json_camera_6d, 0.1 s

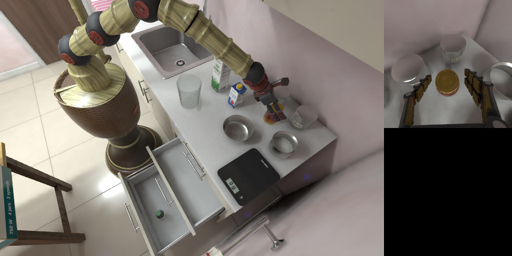R 400 -89 848, 64 40 66, 0 86 -51, 92. Camera 1680, -1 -52 -85
{"arm": {"position": [0.400, -0.089, 0.848], "rotation": [0.768, -0.327, -0.550, -0.002, 0.858, -0.514], "gripper": 0.092}}

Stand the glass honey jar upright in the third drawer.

{"arm": {"position": [0.400, -0.085, 0.856], "rotation": [0.768, -0.327, -0.551, -0.002, 0.858, -0.513], "gripper": 0.092}}
